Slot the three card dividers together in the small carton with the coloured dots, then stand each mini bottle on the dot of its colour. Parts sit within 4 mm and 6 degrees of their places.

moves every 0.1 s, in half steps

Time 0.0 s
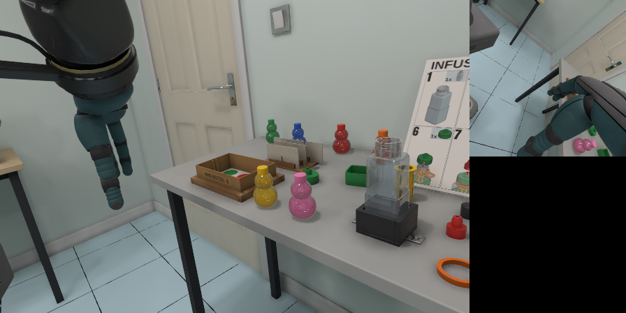C517 R463526324500600500468500595081t513490603i518589604m503590605e406453327

R499500502
B502498497
B506494488
B511488476
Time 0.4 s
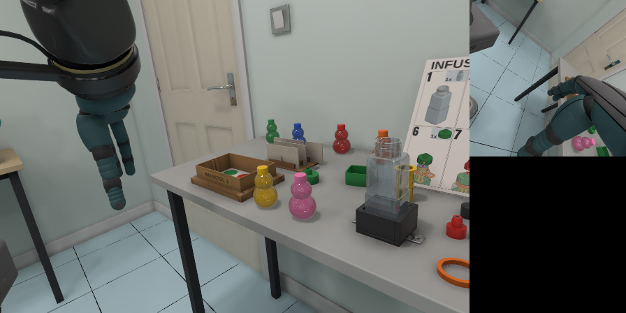C517 R464526324500600500470500595081t513490603i518589604m503590605e407453328

B517482464
B522476454
B527471444
B530467435
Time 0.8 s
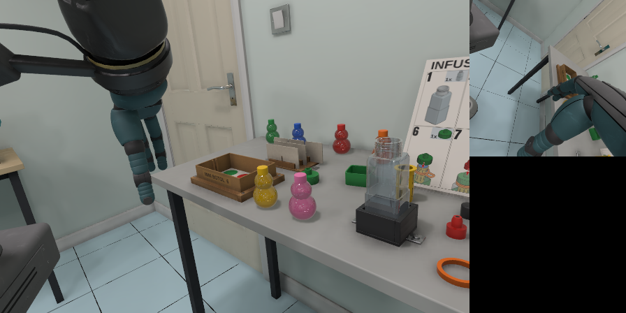C517 R474526325500600500485500599081t513490603i518589604m503590605e416453336

B533464429
B535461425
B536459422
B536458420
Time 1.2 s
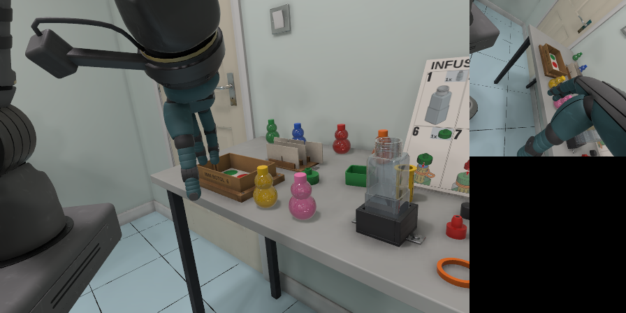C517 R488526324500600500507500600081t513490603i518589604m503590605e433453347

B536459421
B534461425
B532464430
B529468437
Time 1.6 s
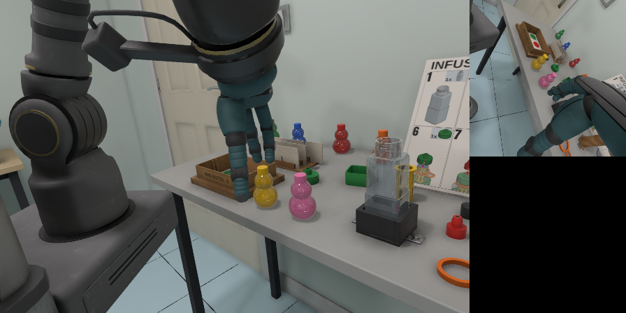C517 R501526320500600500529500596081t513490603i518589604m503590605e453453355

B526472445
R499498502 B521477455
B516482465
B511489477
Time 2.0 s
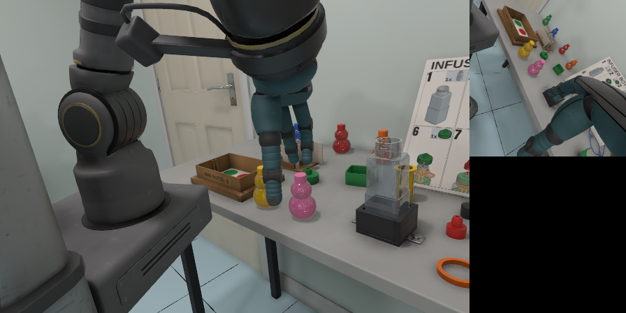C517 R508526316500600500540500591081t513490603i518589604m503590605e466453357

B506495489
hold
hold
hold
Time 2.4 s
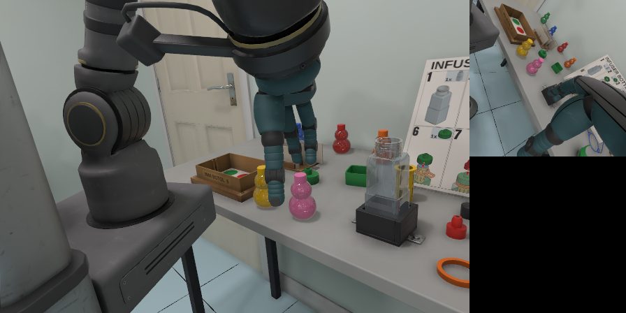C517 R508526316500600500541500591081t513490603i518589604m503590605e468453357

hold
R503480514t500501501i500499501m500498500
R505462530500502500500t500507501i500493501m500493500
R514458568500506500500t500511501i500488501m500488500
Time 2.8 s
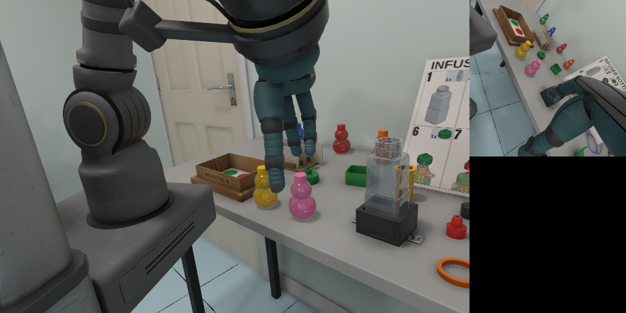C517 R509522318500600500542500591077t513494604i518583606m503585605e466452358

R522470603500508500500t500514501i500490500m500488500
R526484631500510500500t500512500i500494499m500488500
R527494644500512500500t500512500i500493499m500488500
R530498647500512500500t500512500i500490500m500488500
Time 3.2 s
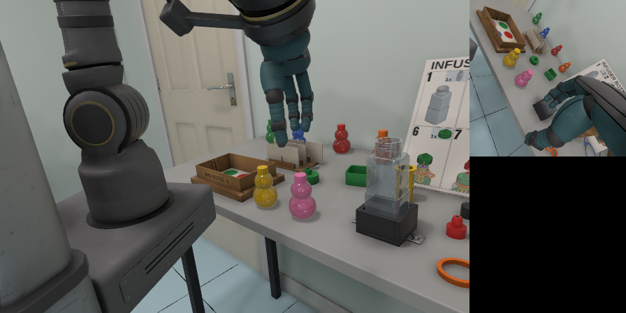C517 R512520335500600500546500589052t513507605i518574606m503571605e451449363

R529498649500512500500t500512500i500489500m500488500
R529498649500512500500t500511500i500489500m500488500
R529498649502512501500t500510500i500488500m500489500
R529500649503512499500t500503500i500494500m500495500
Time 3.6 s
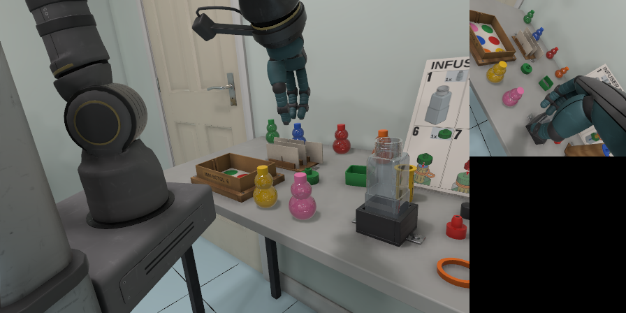C517 R517520361499600499553501585022t513522605i518558606m503555606e438449365

R529500649503512499500t500504500i500493500m500496500
R529500649501512498500t500503499i500496499m500498499
R529500649501510498500t501513496i500490497m500495498
R529500649500510500500t500502500i500498500m500499500
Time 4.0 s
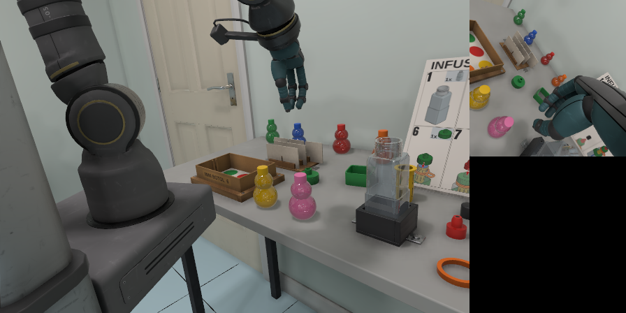C517 R522520384500600499558501582009t513529603i518550604m503551604e435449365

R531500650502512501500t501508498i500494499m500497500
R531500650502512501500t499496502i500504501m500502501
R531500650503512499500
R531500650503512499500i500504501
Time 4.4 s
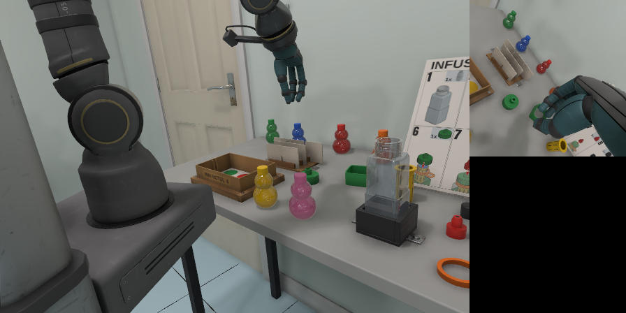C517 R526520405499600499562501578011t513528604i518552605m503552605e439449367

R531500650501512498500
R531500650503512499500t500499500
R531500650503510499500
R530500652503510499500
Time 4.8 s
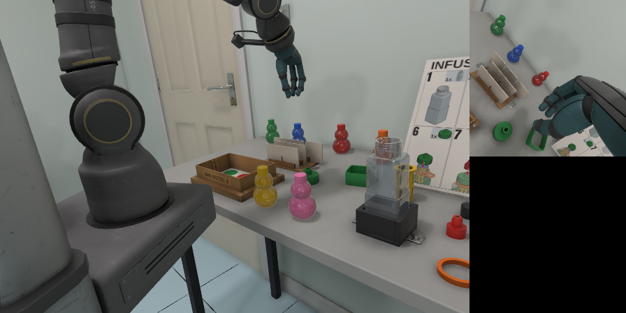C517 R530520428500600499567501574014t512526605i518553605m503553605e449448372

R532500652502512501500
R533500651500512500500
R533502651500512500500
R534504649501512498500e582540575
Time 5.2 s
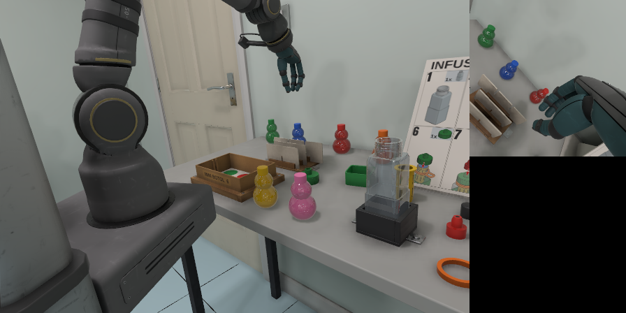C517 R535519454499600499572501569014t512526605i518553605m503553605e462451381

R532506644501512498500
R529512623501510498500
R522516597501508498500
R515516560501506498500
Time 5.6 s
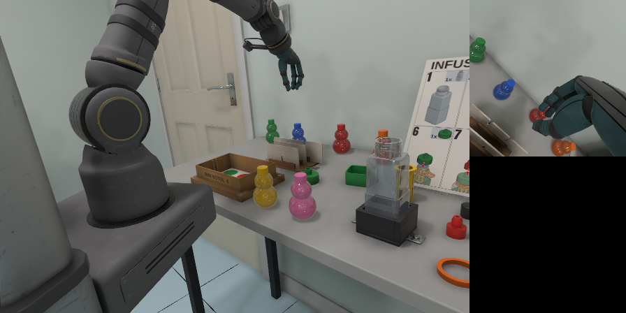C517 R539521473500600500575501566014t512526605i518553605m503553605e473458393

R510510530
hold
hold
hold
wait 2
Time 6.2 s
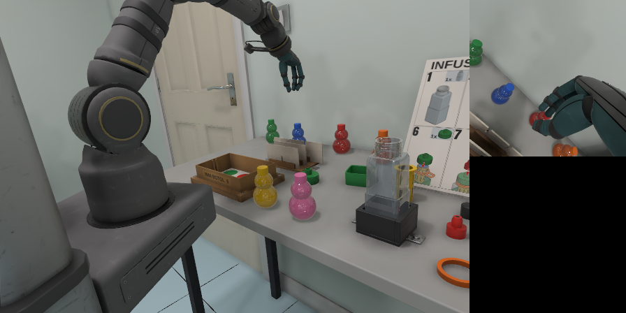C517 R540522476500600500576500565014t512526605i518553605m503553605e474460396

hold
R503498499
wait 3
R502502501
R502508501e502508501
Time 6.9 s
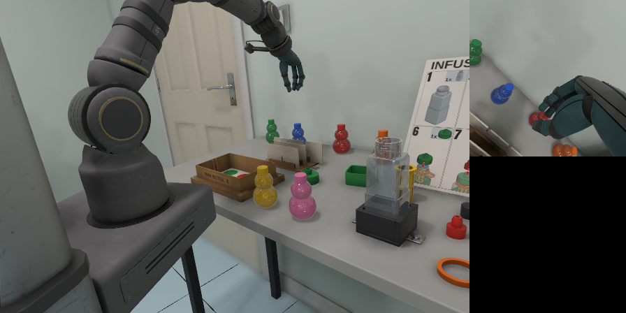C517 R540522476500600500576500565014t512526605i518553605m503553605e474460396

R502520501e502522501
R500536500e500538500
R500552500e500550500
R500568500e502556501
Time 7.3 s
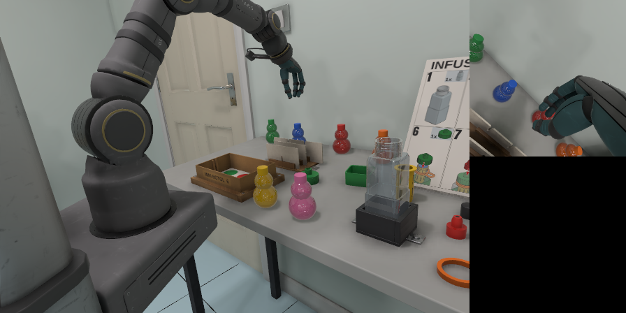C517 R540527476500600500576500565014t512526605i518553605m503553605e474465396

R500566500e502558501
R500562500e502558501
R500556500e500558500
R500558500e500558500
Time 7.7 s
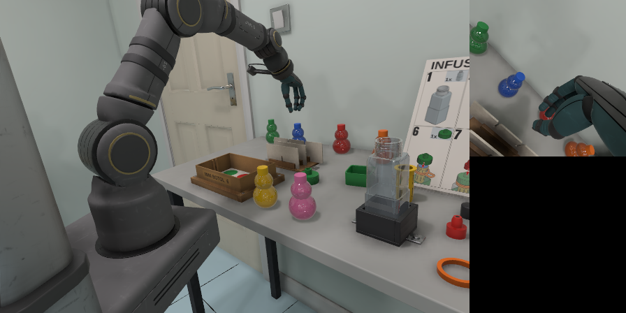C517 R540538476500600500576500565014t512526605i518553605m503553605e475474396

R500556500e499558502
R500556500e499558502
R500556500e500558500
R502556501e500558500
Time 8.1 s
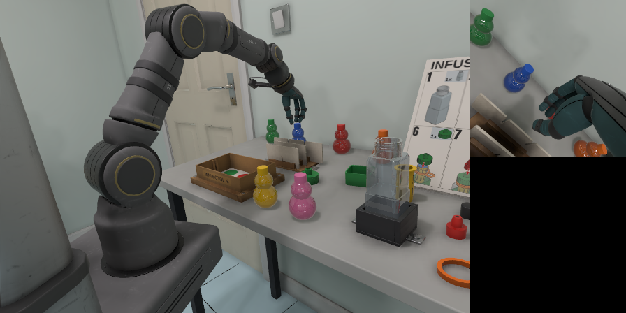C517 R540547476500600500576500565014t512526605i518553605m503553605e474483396

R503554499e500558500
R503544499e498556499
R500528500e499540497
hold
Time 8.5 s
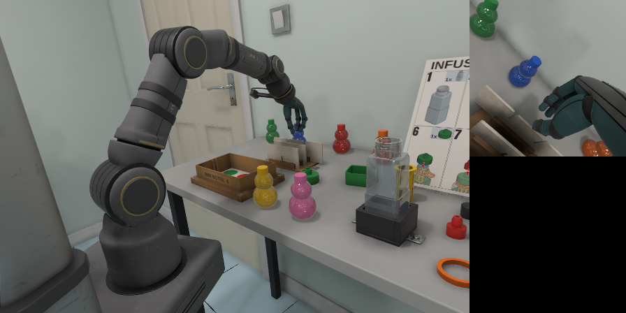C517 R540554476500600500576500565014t512526605i518553605m503553605e474492396

hold
hold
hold
R499520491499500502500
R498538484
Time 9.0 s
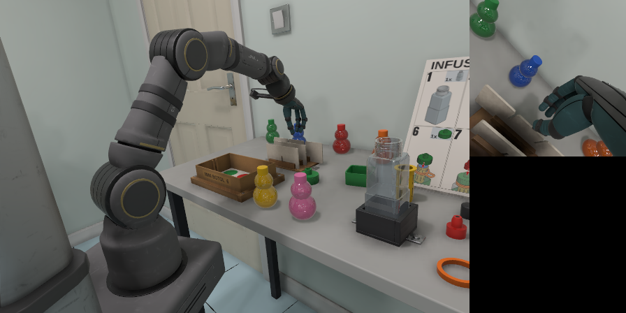C517 R540554475500600500576500565014t512526605i518553605m503553605e474493396

R498552482
R498552488
R498540495
hold
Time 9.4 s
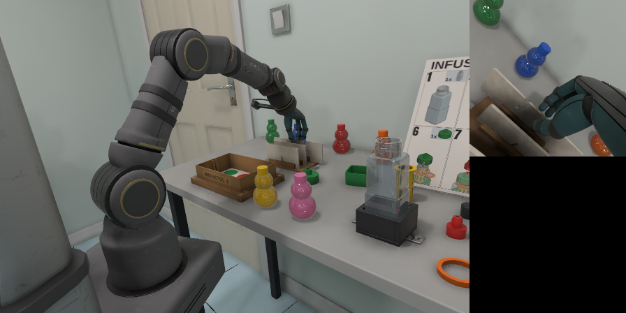C517 R540562473500600500576500565014t512526605i518553605m503553605e475493395

hold
hold
hold
hold
Rt501509500i500491499m500491499
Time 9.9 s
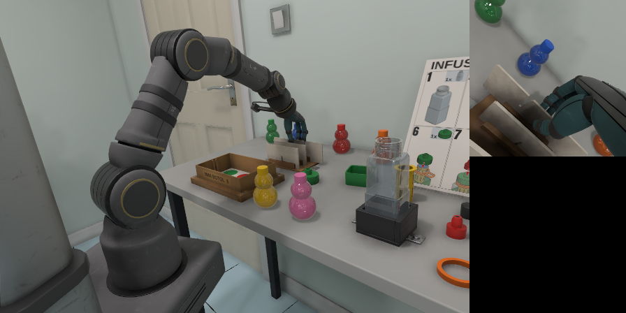C517 R539563473500600500576501565014t512526605i518553605m503553605e475493396

hold
Rt501507499
Rm500497499
Rt500505498i500496499m500497498
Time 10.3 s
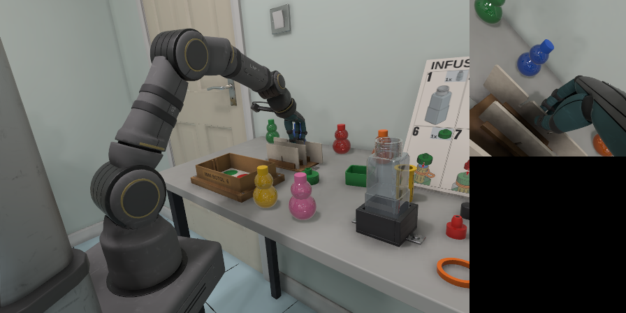C517 R539563473500600500576501565001t513532605i518545605m503545605e475493396

Rt500507497i500495498m500496497
Rt500509497i499494498m501495497
Rt501511496i499493497m501495497
Rt501512496m501494498
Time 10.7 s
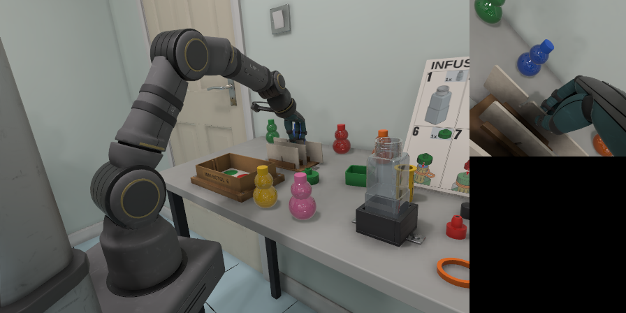C517 R539563473500600500576501565000t513533604i517544605m504544603e475493396

Rt501514495
hold
hold
R502476501
